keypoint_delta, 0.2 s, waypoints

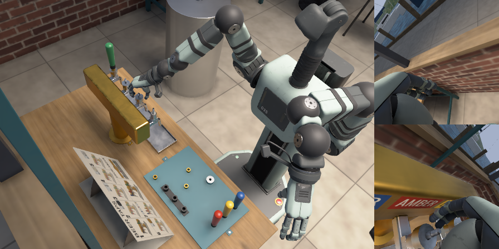R -132 975 832, -7 100 1, -97 -7 23, 41, tips 13 12 104, 20 65 105, 5 66 105, -9 35 50. L 272 695 245, -1 100 0, 8 0 100, 81, tips 13 10 103, 18 -89 104, 3 -89 105, -11 -90 102. Base. Camera 1237, 5 81 58, 100 -7 0

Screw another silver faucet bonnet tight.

R499500505496501516504501464t500501500i500500500m500501500r500499504 L499500501500500500499500500 B500500500
